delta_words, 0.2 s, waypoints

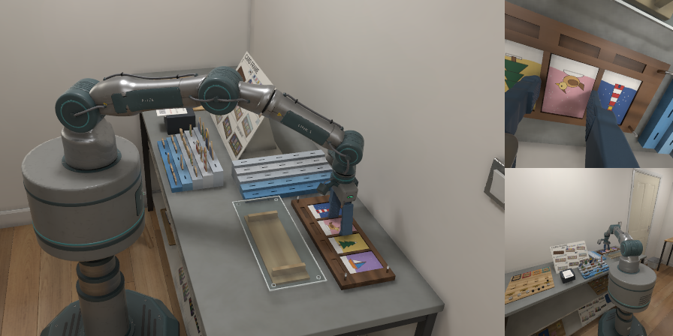R 273 944 1291, -4 99 12, -27 -13 95, 74. Base. Camera 974, 2 52 85, 100 -3 0

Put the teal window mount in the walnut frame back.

R right 1 up 17 near 1 tipaway 0 B500500500
